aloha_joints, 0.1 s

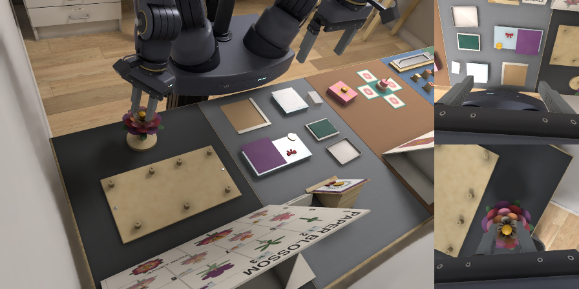R joints 21 -4 -10 138 -47 33 65, 257 -383 112, 11 -18 -98, -86 -50 0, 32. L joints -44 24 -2 88 -14 82 46, 377 -5 308, 0 0 -100, 0 -100 0, 110. Torso joints 501. Base. Camera 753 -570 677, -47 43 -77, 47 86 20
[-0.765, 0.424, -0.035, 1.529, -0.246, 1.433, 0.796, 1.00, 0.368, -0.072, -0.169, 2.405, -0.812, 0.569, 1.130, 0.29, 0.501, 0.000, 0.000, 0.000]

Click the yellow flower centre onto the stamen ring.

[-0.765, 0.424, -0.035, 1.529, -0.246, 1.433, 0.796, 1.00, 0.366, -0.077, -0.169, 2.403, -0.805, 0.576, 1.123, 0.29, 0.501, 0.000, 0.000, 0.000]
